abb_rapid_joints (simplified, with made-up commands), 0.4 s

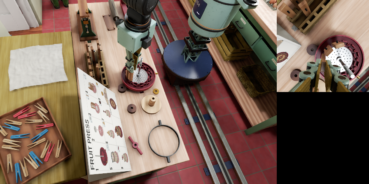R joints -34 48 93 0 39 89, 726 473 172, 0 0 -100, -82 -58 0, 9. Torso joints 143. Camera 889 944 816, -21 -45 -87, -96 25 11
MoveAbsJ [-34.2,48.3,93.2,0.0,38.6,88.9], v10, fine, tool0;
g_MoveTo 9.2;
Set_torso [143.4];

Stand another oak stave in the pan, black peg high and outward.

MoveAbsJ [-34.2,48.6,93.3,0.0,38.2,94.2], v20, fine, tool0;
g_MoveTo 0.5;
